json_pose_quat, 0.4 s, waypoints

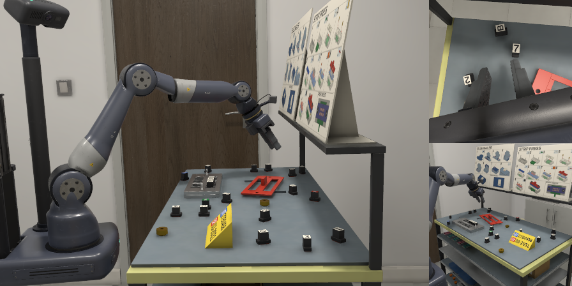R 709 174 114, 55 5 -83, 20 -98 7, 31. Base. Camera 351 -1225 342, 11 98 -15, 99 -11 -4
{"arm": {"position": [0.709, 0.174, 0.114], "rotation": [0.006, 0.952, 0.108, 0.288], "gripper": 0.031}, "base": [0.000, 0.000, 0.000]}

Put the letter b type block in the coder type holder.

{"arm": {"position": [0.779, 0.181, 0.056], "rotation": [-0.015, 0.944, 0.042, 0.326]}}
